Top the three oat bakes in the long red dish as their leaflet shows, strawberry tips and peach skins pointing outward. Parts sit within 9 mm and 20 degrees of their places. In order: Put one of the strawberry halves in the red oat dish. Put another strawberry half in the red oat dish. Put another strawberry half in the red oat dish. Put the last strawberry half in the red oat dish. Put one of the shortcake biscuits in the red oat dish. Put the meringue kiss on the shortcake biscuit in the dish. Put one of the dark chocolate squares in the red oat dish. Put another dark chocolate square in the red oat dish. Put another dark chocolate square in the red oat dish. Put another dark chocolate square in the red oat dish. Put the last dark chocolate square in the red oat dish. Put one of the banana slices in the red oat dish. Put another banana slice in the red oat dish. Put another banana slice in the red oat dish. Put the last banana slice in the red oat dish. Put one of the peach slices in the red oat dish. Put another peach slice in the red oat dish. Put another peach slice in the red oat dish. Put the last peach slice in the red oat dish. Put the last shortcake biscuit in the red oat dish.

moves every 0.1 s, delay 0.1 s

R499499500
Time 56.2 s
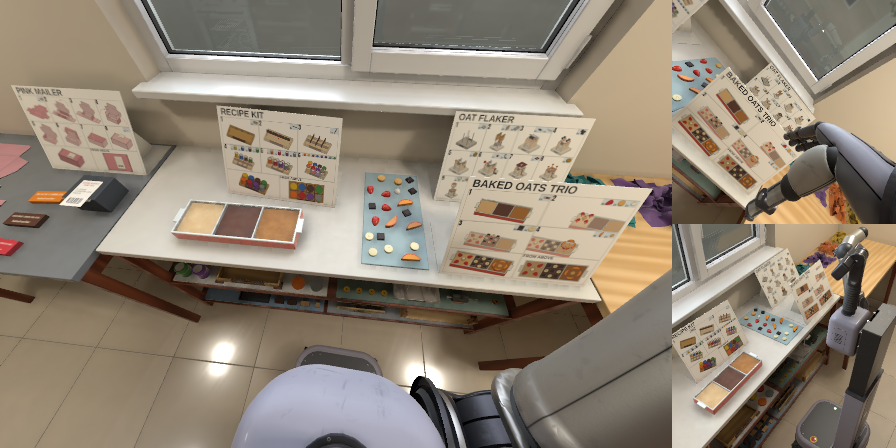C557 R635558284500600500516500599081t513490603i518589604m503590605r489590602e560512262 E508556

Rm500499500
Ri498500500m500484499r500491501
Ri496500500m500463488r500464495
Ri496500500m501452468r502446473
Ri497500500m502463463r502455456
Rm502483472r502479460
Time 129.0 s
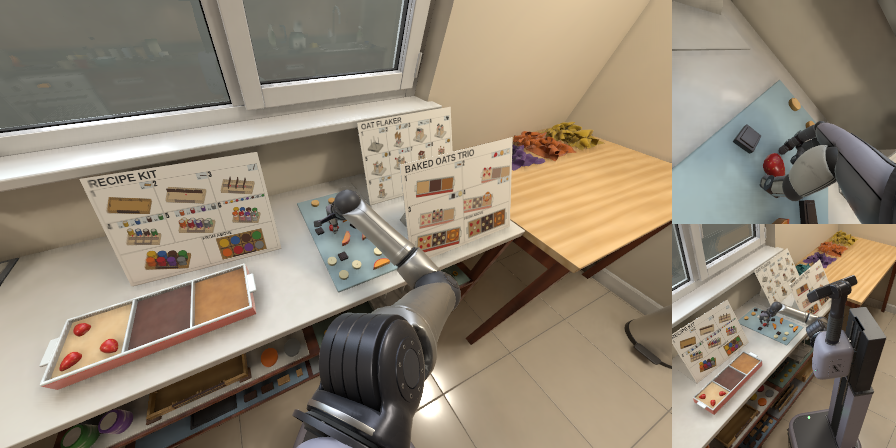C545 R498637384500600500471500596021t513516605i512563605m505536562r492534555e554611307 E433545

Rt500505500i500494500
Rt500504500i500494500
Rt500504500i500494500
R500500500t500501499i500497499
R500498500t500505498i501494498m500500499r500500499
R499488499t500507498i501492498m500500497r500500497e498500502
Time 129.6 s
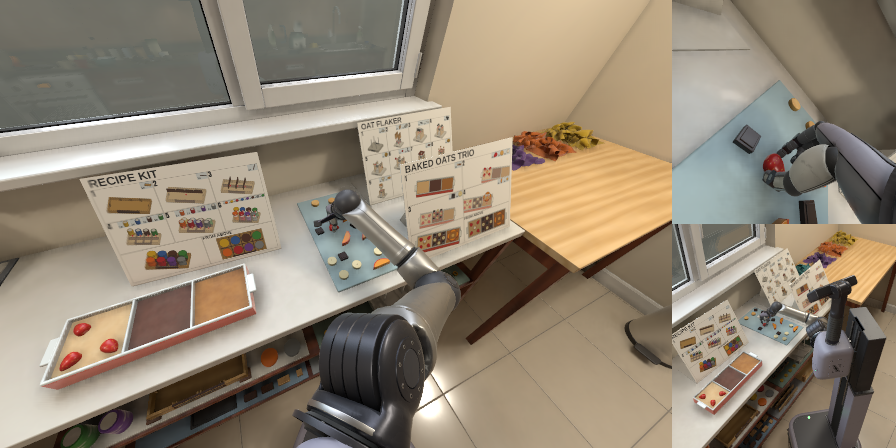C545 R498637384500600500471500596012t513522605i512556606m505536562r492534555e554611307 E433545

R496475497501498500500e497497506
R486464491501493500500t501507499i501494499m500500497e496493510
R474460483500487499500m500500497r500500498e495488514
R460464475500482499500r500500498e492487517
R451471469500479500500e490487518
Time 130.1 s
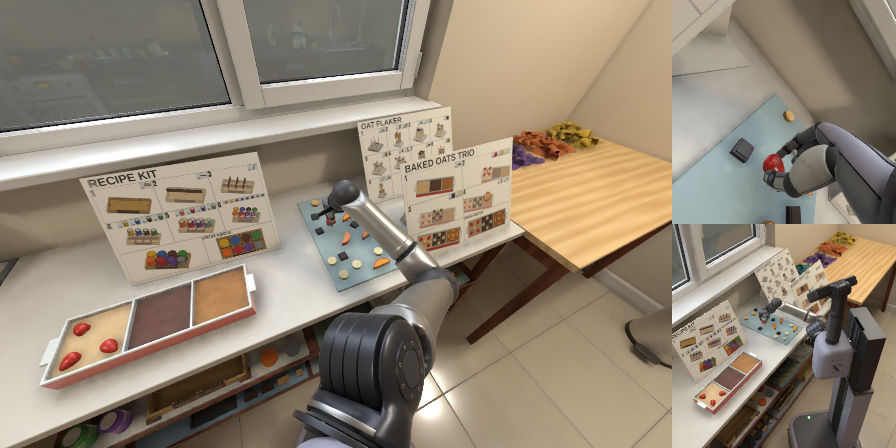C545 R495627381500600500465500594011t512523604i513555605m505537558r492534552e553609310 E433545

R445480465500477500500m500500497r500501498e488487519
R443487464499477500500e487485520
R442493463499478500500e485483521
R441497463500480500500e483480522
R441499463500482501500m500501500r500501499
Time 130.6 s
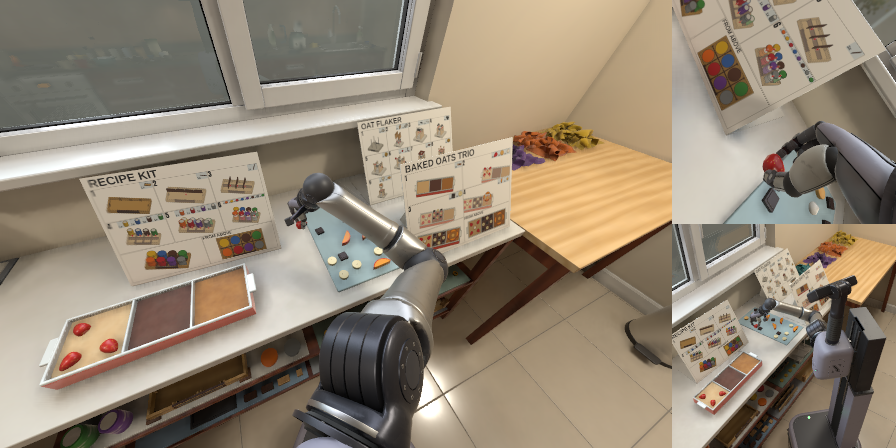C545 R471618367501600500436500577011t513523604i513555606m506537555r492535549e548602319 E433545

R441499463500483501500
R441499463499484501500
R441499462500485500500
R442500463500486501500
R442500463500488501500
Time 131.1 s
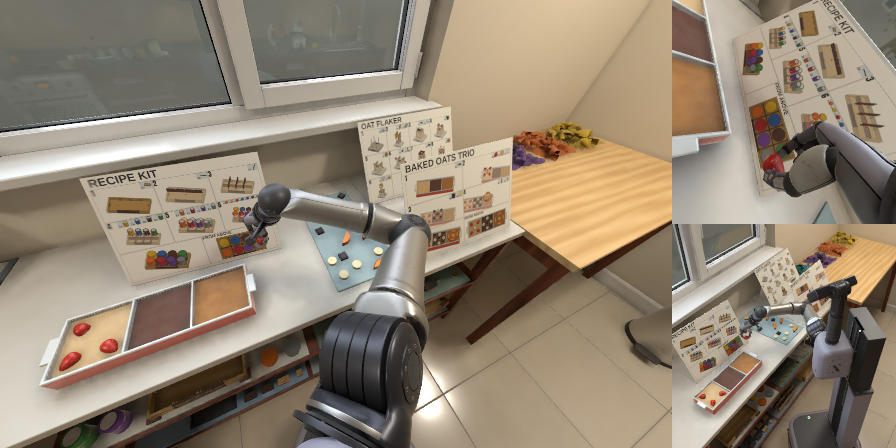C545 R445618352501600500418501558011t513523604i513555606m506537554r492536548e538586330 E433545

R442500464499489501500
R441500463499491501500
R441500463499492501500
R440500462500493501500
R440499462500494501500
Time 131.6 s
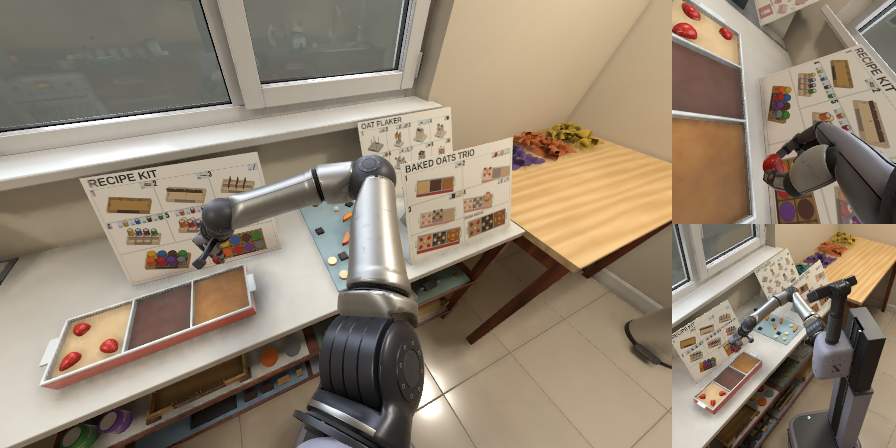C545 R420618336501600500410501544011t513523604i513555606m506537554r492536548e513555334 E433545

R440499461500495501500
R440499461e437491478
R441500462e439499476
R441500462
R442502463
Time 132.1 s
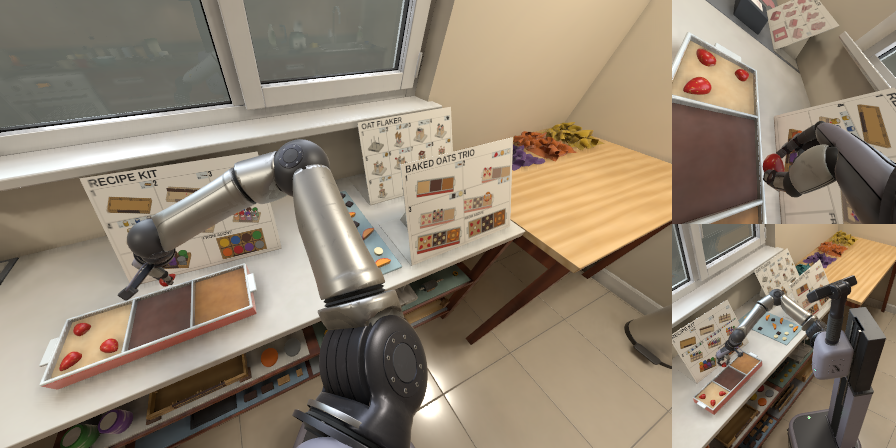C545 R394618321502600501407501538011t513523604i513555606m506537554r492536548e484547326 E433545

R446506465500502501500
R453512469
R466516478
R479518486
R490512494
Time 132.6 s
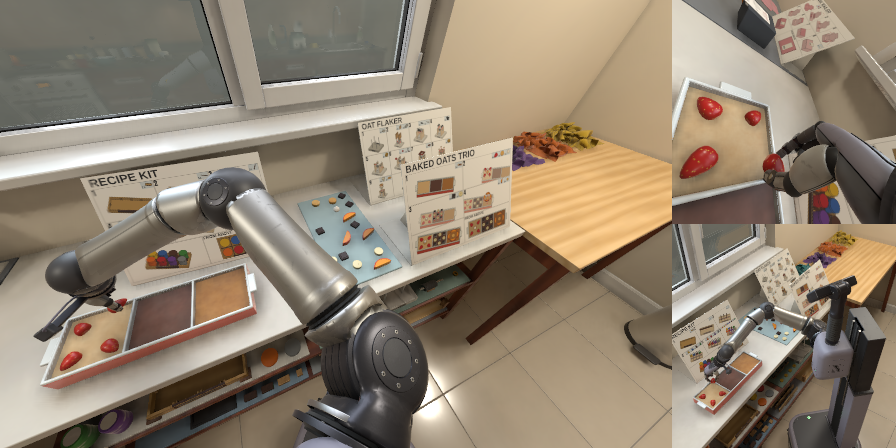C545 R372622307502600500408501539011t513523604i513555606m506537554r492536548e463551313 E433545

R497506497
hold
hold
hold
hold
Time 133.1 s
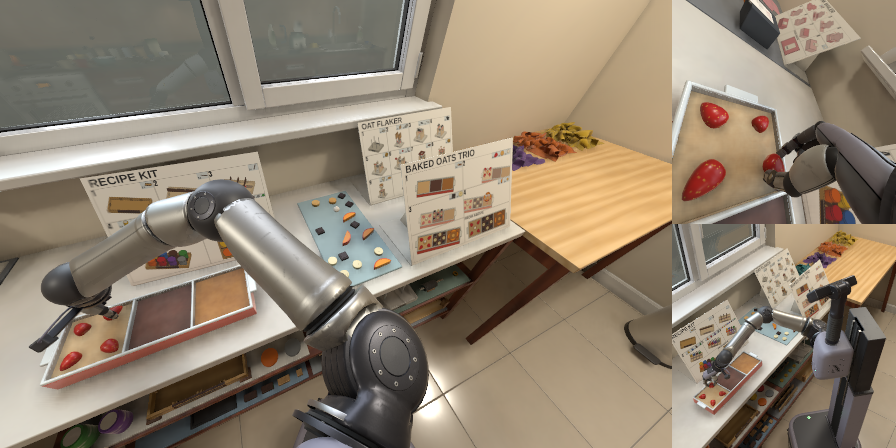C545 R369626305501600500408501539011t513523604i513555606m506537554r492536548e460554311 E433545

hold
hold
R501498499
hold
hold
R501499499
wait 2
R501504499500500501500
R501509498499500501500t502507498
R501512498
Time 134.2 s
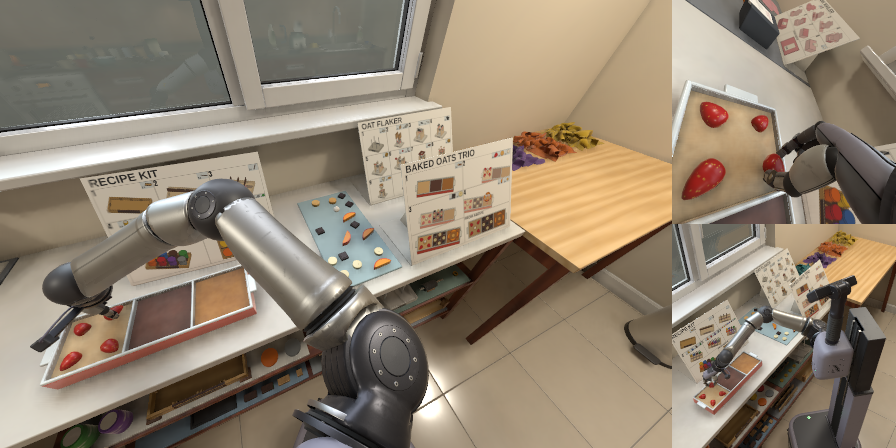C545 R370626306500600500408500539011t513523604i513555606m506537554r492536548e460553311 E433545

R500511498e499508502
R500507499
hold
hold
hold
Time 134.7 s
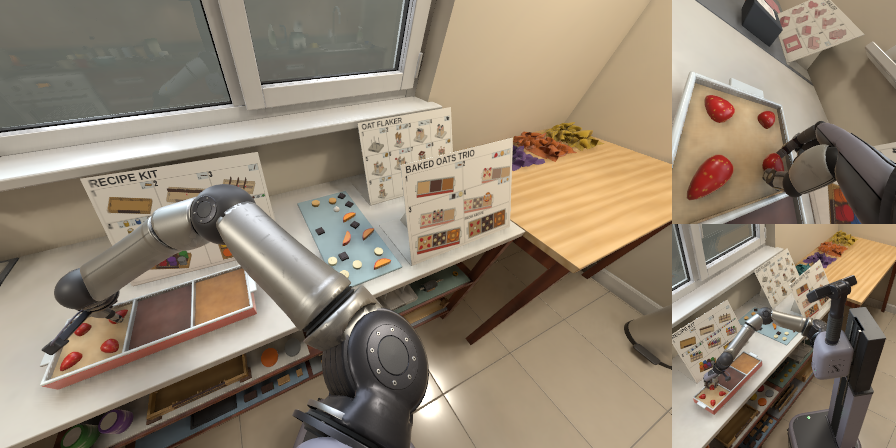C545 R370630305500600500408500539011t514523604i513555606m506537554r492536548e459556311 E433545

Rt500505499i500495498
Rt500502500i500498500
R501498499t500499500i500501500
Rt500498500i500502500
Rt500497500i500503500
Rt500496500i500504500
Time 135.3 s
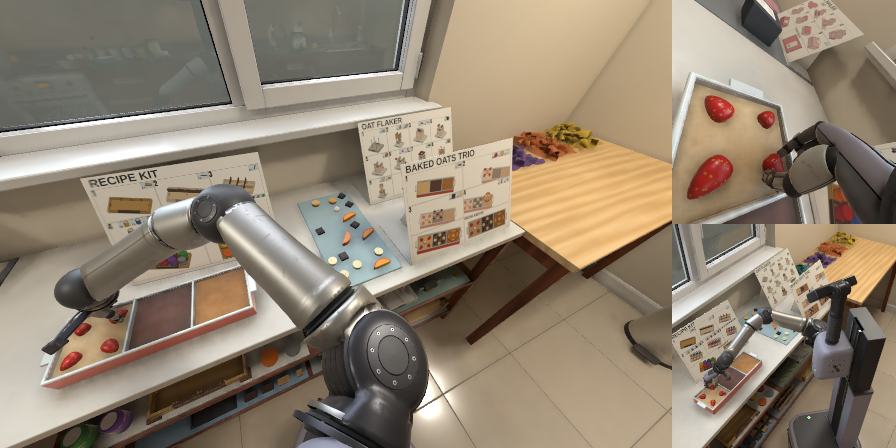C545 R370630305500600499408500539014t514521604i513557606m506537555r492536548e459556311 E433545

Rt499492500i500509500m500499503r500499503
Rm500500505r500499504
Rm500500505r500498505
Rm500500505r500499504
Rr500500503
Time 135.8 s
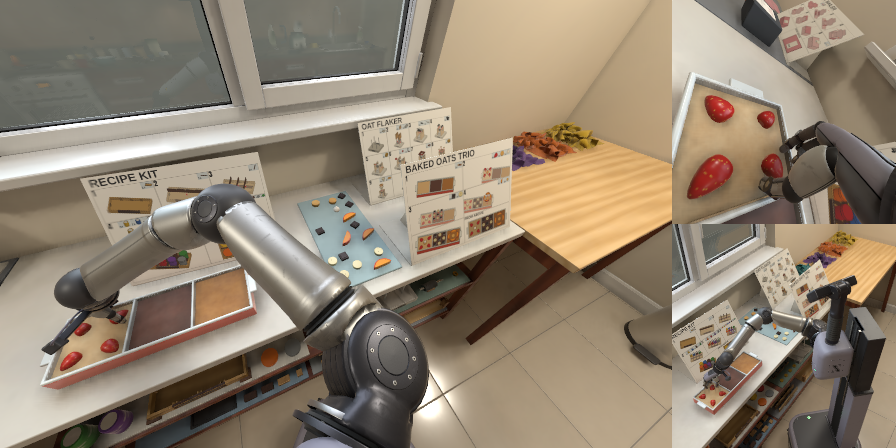C545 R370630305500600499408500539026t513513604i512566606m506537559r492534553e459556311 E433545

Rr500500502
hold
R500497499
R500493499
R502484499
R506475500
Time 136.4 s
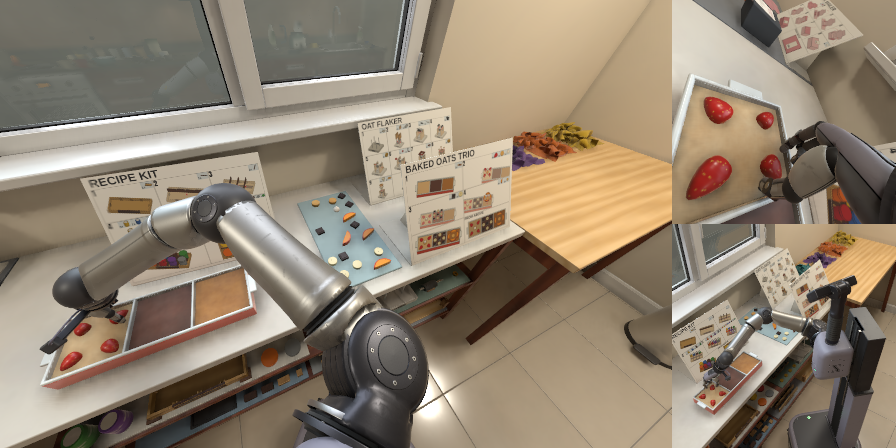C545 R370629305500600499408500540026t513513604i512567606m506537562r492534555e459556311 E433545

R520471503
R536472508
R551480513500501500500e545477527
R558487517e551484530
R562494519500502500500e555491530
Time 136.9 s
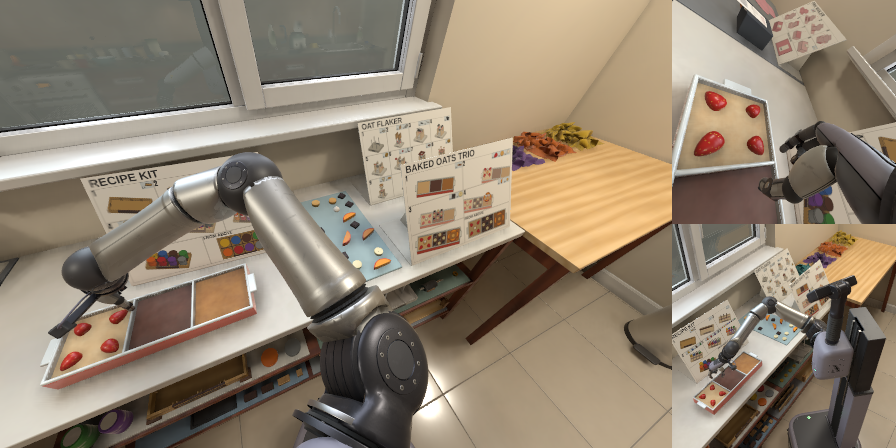C545 R383618309499600500408499540026t513513604i512567606m506537562r492534555e470547317 E433545

R562498521e558496529
R562500522500503499500e560504527
R561500524500503499500e562509524
R560500526500504499500e566517521
R559500528501505499500
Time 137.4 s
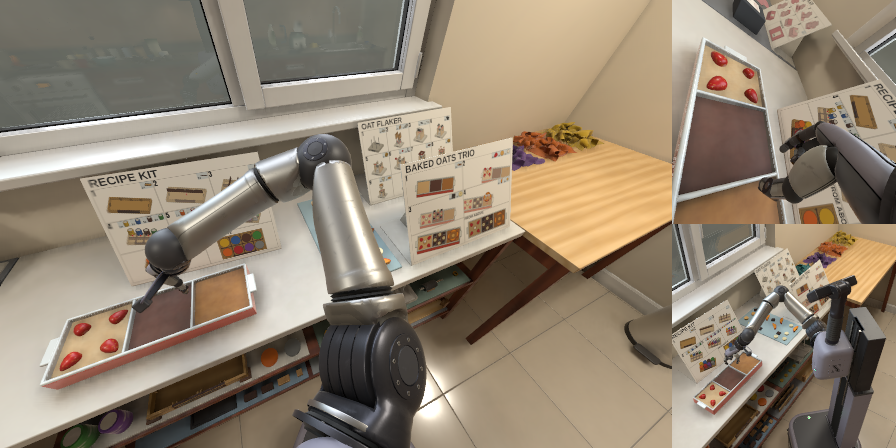C545 R409618318499600500410499543026t513513604i512567606m506537562r492534555e495546329 E433545

R559500531501506499500
R557500532500506499500e573562510
R554501533500507500500
R553501535500508499500e561596491
R552501538500509499500
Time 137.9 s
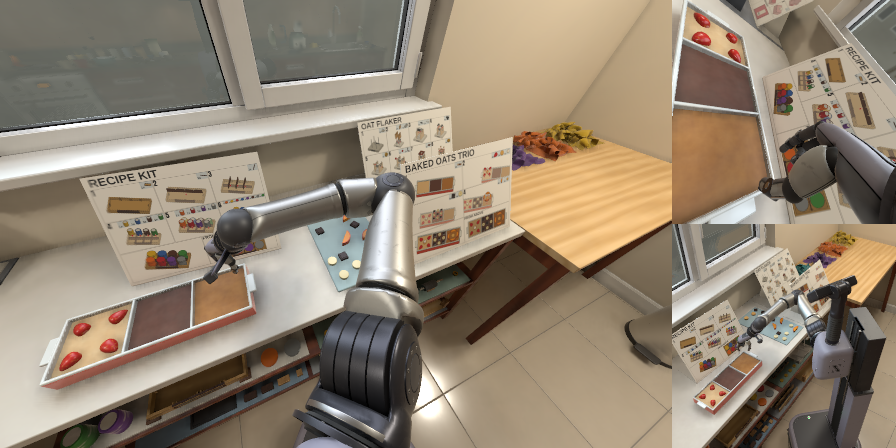C545 R434617332498600500414498551026t513513604i512567606m506537562r492534555e527566334 E433545

R553501542500510498500
R552502544500512499500
R550501545501513499500
R548501547501514498500
R546501549501514498500e514519482
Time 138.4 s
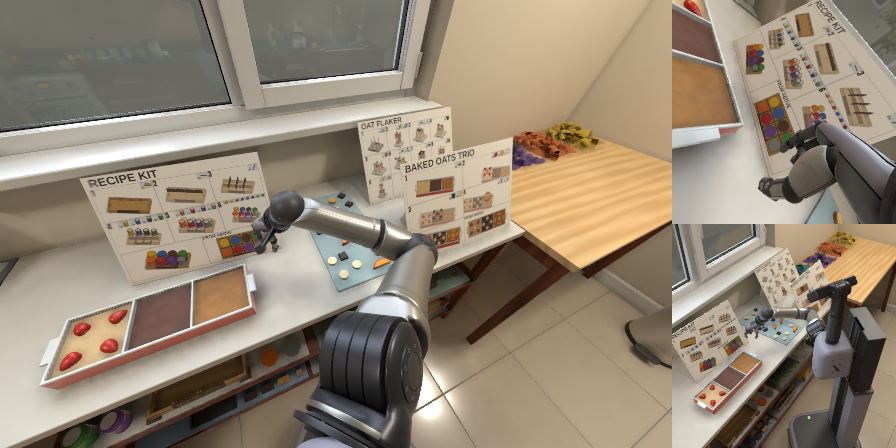C545 R456617350498600500423498564026t513513604i512567606m506537562r492534555e544598323 E433545

R543500551500515499500e509514487
R541500552500516499500e506509491
R539500553500517499500e503502496
R537500554501517499500e501498500
R535500555501518499500e497495505
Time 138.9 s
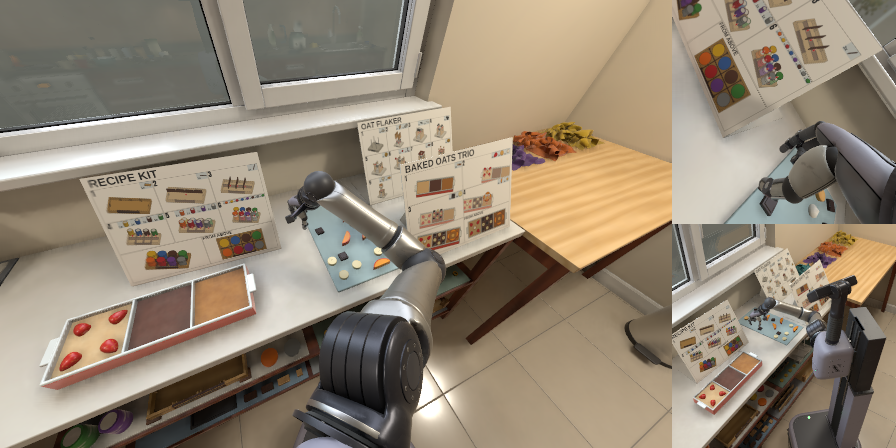C545 R475618372499600500441500580026t513513604i512567606m506537562r492534555e548604318 E433545

R532499556501519500500
R530500557500520500500
R529502558500520500500
R527507558501521499500
R524512557501521499500
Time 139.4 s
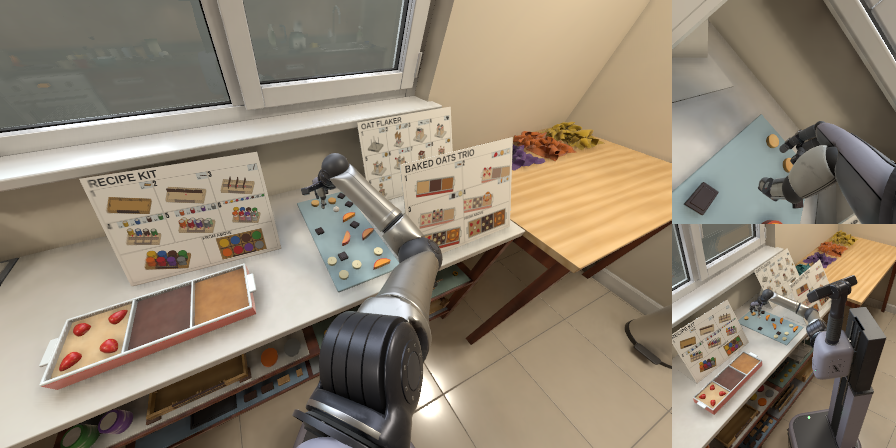C545 R490618397499600499466500594026t513513604i512567606m506537562r492534555e546599322 E433545

R520518551501520499500
R516521543501517500500
R511522530501513500500
R507519518502508500500
R503513508
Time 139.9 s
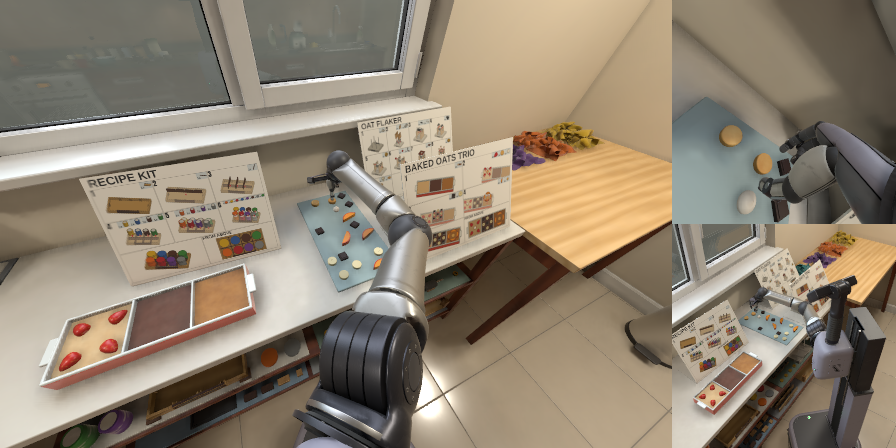C546 R498627416499600499491501600026t513513604i512567606m506537562r492534555e540589328 E433545

R501506502501502500500
hold
hold
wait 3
R498499499
hold
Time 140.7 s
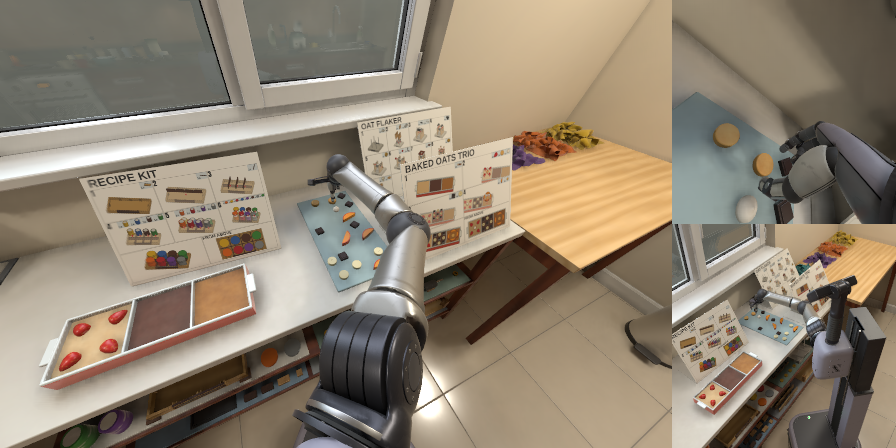C545 R498630418499600500494500600026t513513604i512567606m506537562r492534555e539588329 E433545

hold
hold
hold
R500506501
R500513504500499499500
R500518504
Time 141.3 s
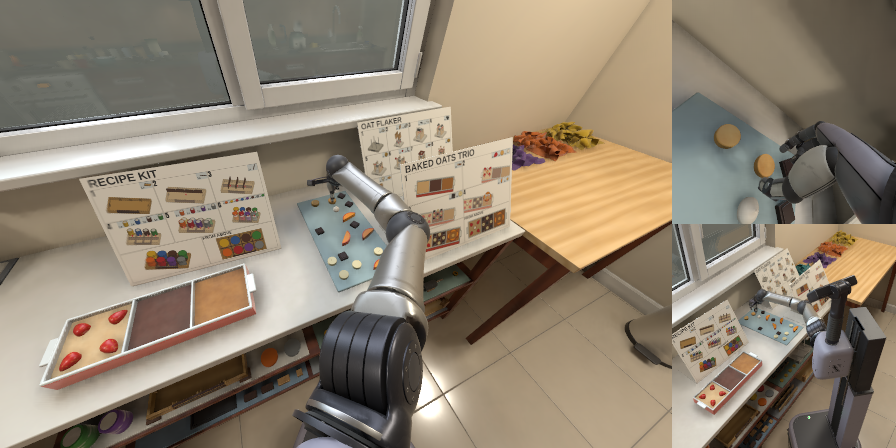C545 R498631418499600500494500600026t513513604i512567606m506537562r492534555e539587329 E433545

R500518502
R500513500
R500506499
hold
hold
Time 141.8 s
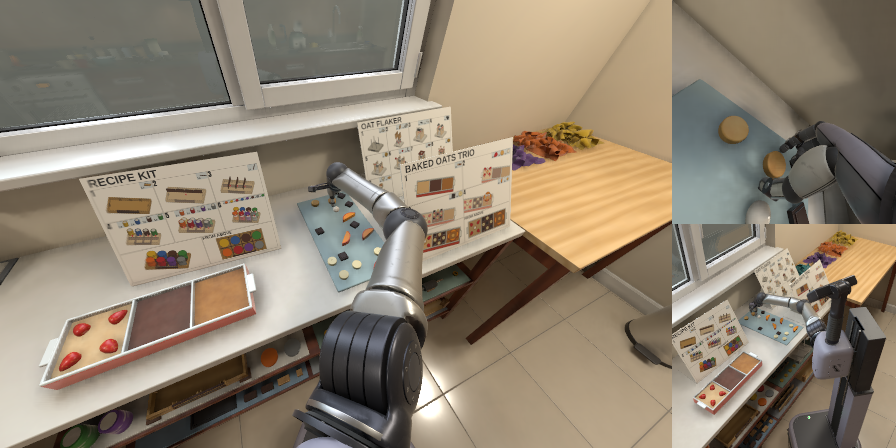C545 R498637419500600500493500600026t513513604i512567606m506537562r492534555e537586330 E433545

R500499499500501500500t500504500i500496500
Rt500505500i500495500
R500499499500501501500i500495500
Rt500504500i500494500
Rt500504500i500494500
Ri500494500
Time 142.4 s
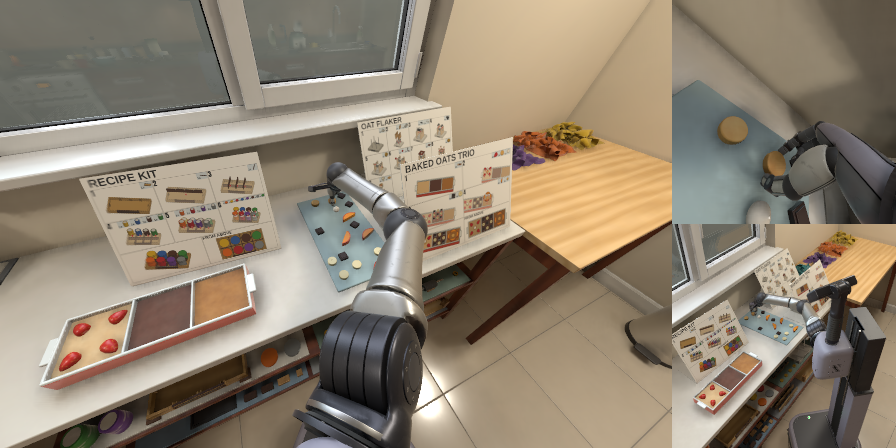C545 R498637419499600500494500600019t513517604i513561606m506537562r492534555e537586330 E433545

Rt500499500i500498500
R499497499t500504499i501495498
R499487498t500507499i501492498m500500497r500500498
R498476496500499500500i501493498
R495467484499496500500t501508499r500500497
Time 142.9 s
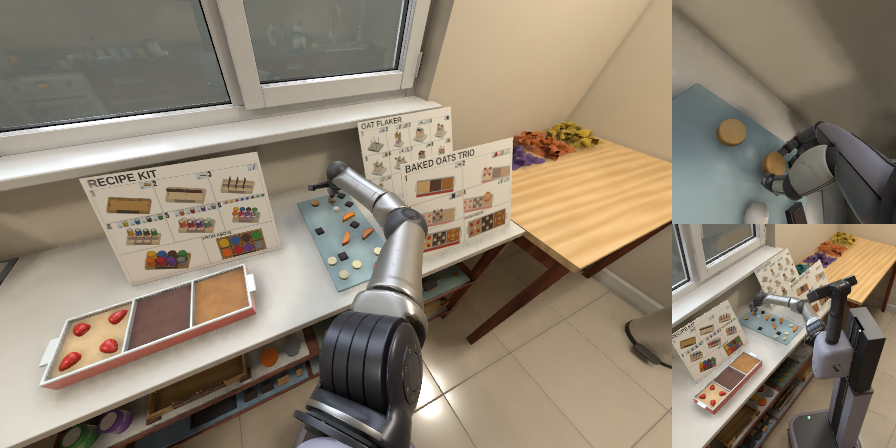C546 R498635419499600500494500600016t513519604i513557605m506537561r492534554e537586330 E433545

R490463471499492500500m500500497
R486465457500489499500r500500498
R483470448500488499500m500500497r500500498
R479478442500488499500
R476484439500487500500m500500498r500500498e514521484
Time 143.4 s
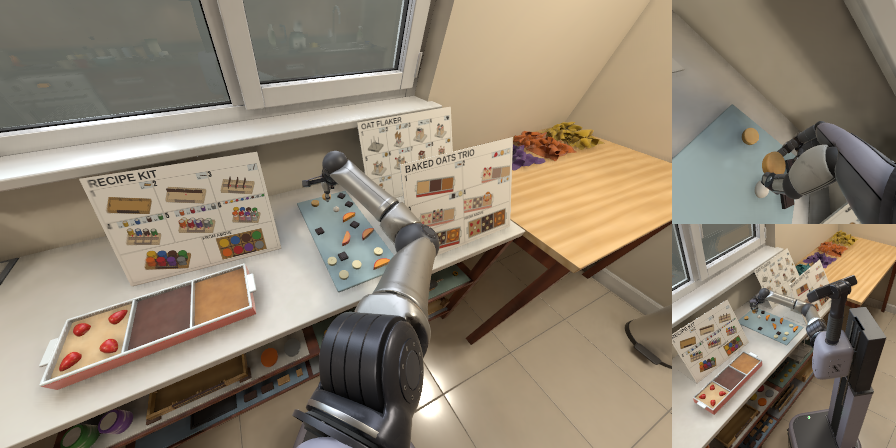C545 R492621404500600500481500598015t513519605i513557605m506537556r492534551e544592325 E433545

R473490439499487500500e511518486
R471495439499486500500e508515488
R468498440499486500500m500501499r500501499e507509491
R467500440499486500500e504506494
R465500441499487500500e501502498
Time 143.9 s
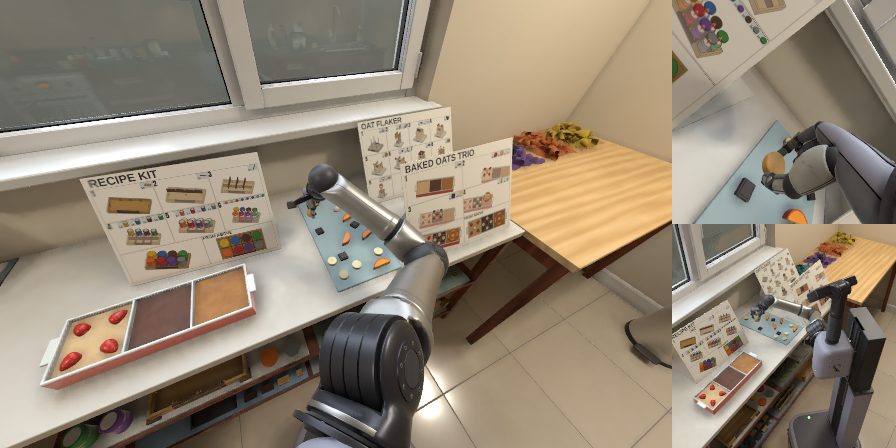C545 R480617379500600501462499592015t513519605i513557605m506537555r492534549e549600319 E433545

R463500442499487500500e497498503
R461500443499486500500r499501499e494494507
R459500445499486500500e490489512
R458500447499486500500e486483516
R456500449499487500500e481475521
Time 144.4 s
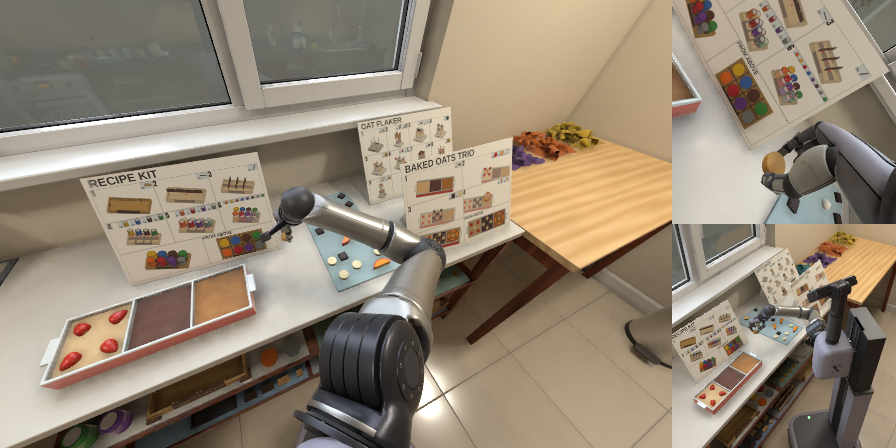C545 R463617354500600500444500583016t513519605i513557605m506538554r491535548e548599321 E433545

R455500450499487500500
R453499452500486500500
R452499453500486500500
R450499456500487501500
R449500458499487501500
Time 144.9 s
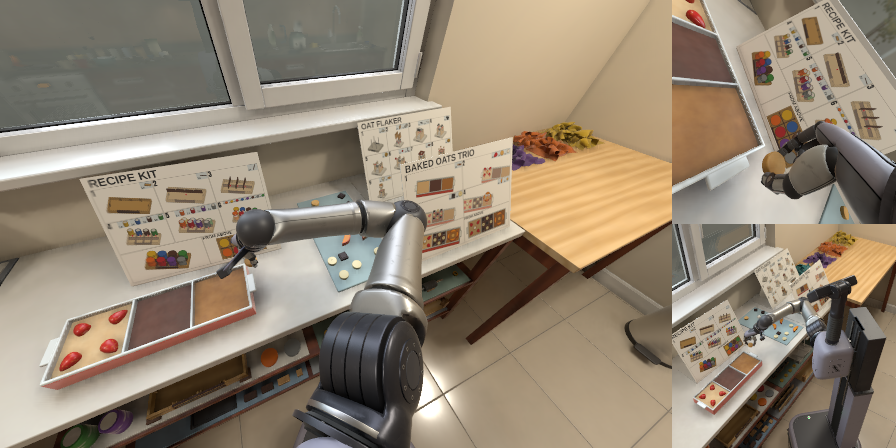C545 R443617333501600500428500569016t513519605i513557605m506538554r491536548e536581332 E433545

R447500459499487501500
R446500460499486500500
R444499462500486500500
R442499464499486501500e435470486
R441499466499487501500e438481483
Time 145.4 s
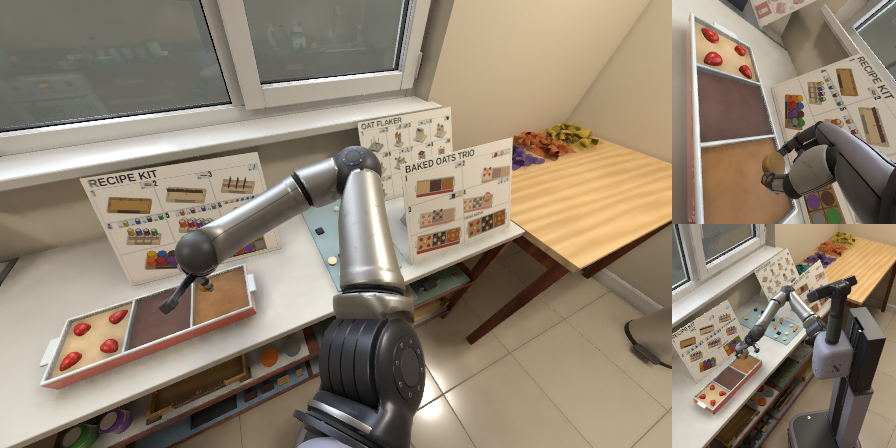C545 R420618317501600500416501554016t513519605i513557605m506538554r491536548e509553334 E433545

R440499467499487501500e441489481
R439499469500487501500
R438499471500486501500
R437499473500486501500
R437500475500486501500
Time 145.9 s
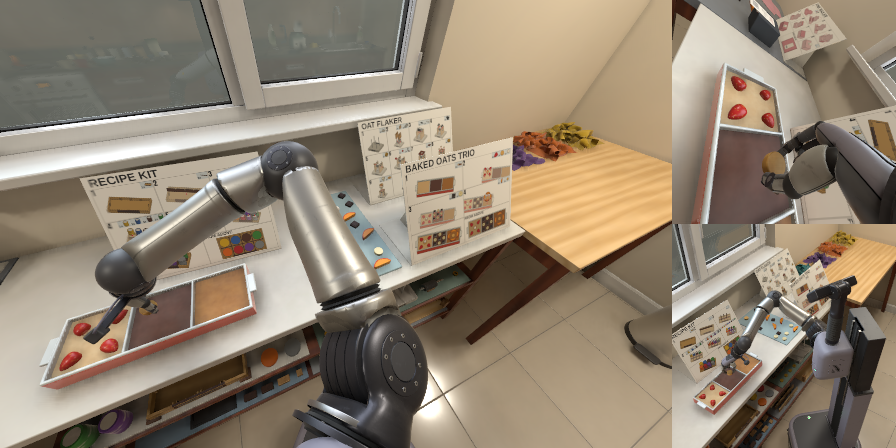C545 R394618304502600500407502536016t513519605i513557605m506538554r491536548e482547325 E433545

R437502477499487502500
R442506480499488502500
R450511484500489502500e463528477
R464516489500491501500
R477517494500494501500
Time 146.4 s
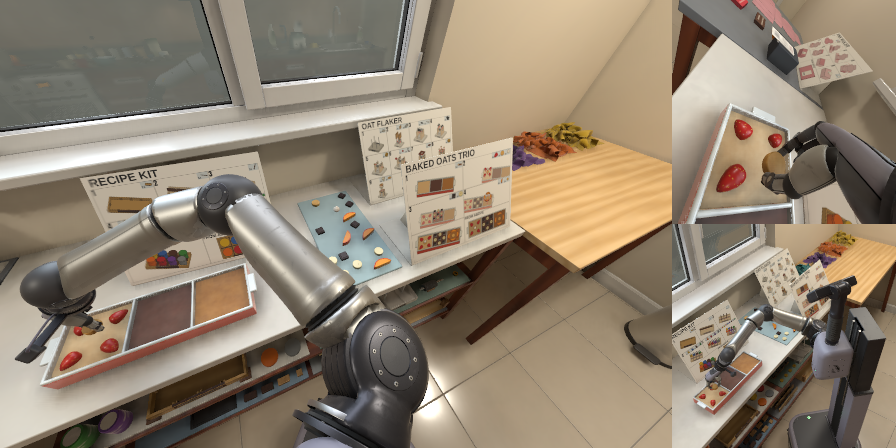C545 R369621296501600500402501518016t513519605i513557605m506538554r491536548e462553313 E433545

R489511498
R496505499
hold
hold
hold
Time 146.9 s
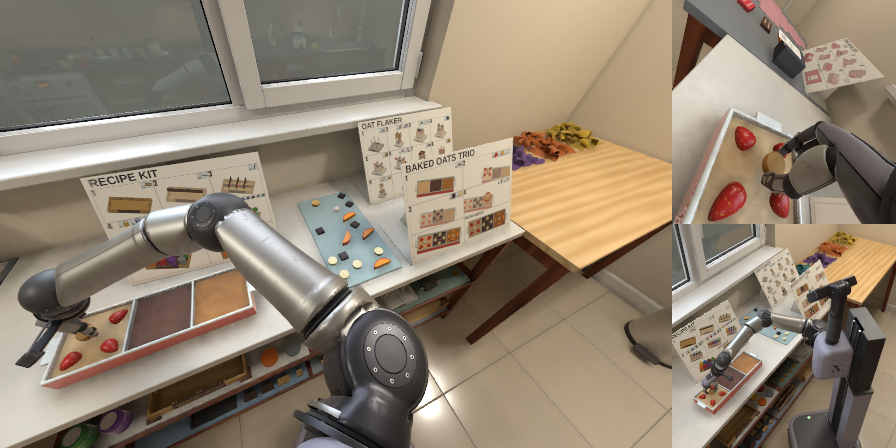C545 R365625295501600499401501514016t513519605i513557605m506538554r491536548e457559310 E433545

hold
hold
R501498500
hold
hold
R501499499
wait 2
R501504498
R501510498501499501500
R501514497
